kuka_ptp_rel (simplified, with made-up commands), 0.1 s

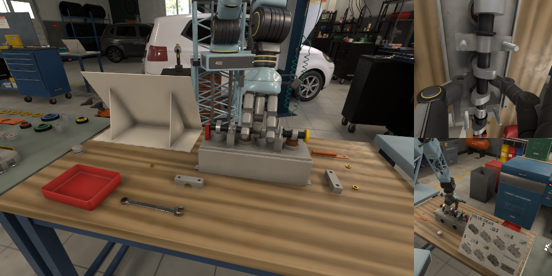R joints 2 36 -2 112 -7 21 26, 714 -68 135, 18 -8 -98, 90 -39 19, 20, tips 0 -24 176, 30 121 160, 0 20 178, -30 124 157. Torso joints 578. Base. Camera 1221 -312 394, -87 16 -47, 18 98 0

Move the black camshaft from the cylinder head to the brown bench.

GRIP(12.5)
SET_thumb({thumb_x 0.0, thumb_y 1.8, thumb_z 0.0})
SET_middle({middle_x 0.0, middle_y -1.6, middle_z 0.0})
